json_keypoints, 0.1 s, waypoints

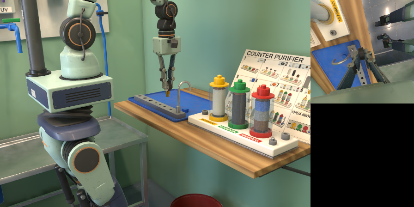R 369 -37 163, 0 0 -100, -100 1 0, 15. Base. Camera -385 -1095 479, 52 80 -29, 83 -56 -3
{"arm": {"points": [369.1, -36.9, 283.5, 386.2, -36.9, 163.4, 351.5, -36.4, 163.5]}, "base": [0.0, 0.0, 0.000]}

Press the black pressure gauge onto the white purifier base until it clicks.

{"arm": {"points": [422.1, -83.7, 283.5, 431.7, -84.2, 163.4, 411.2, -83.5, 163.5]}, "base": [-0.2, -0.3, 0.000]}
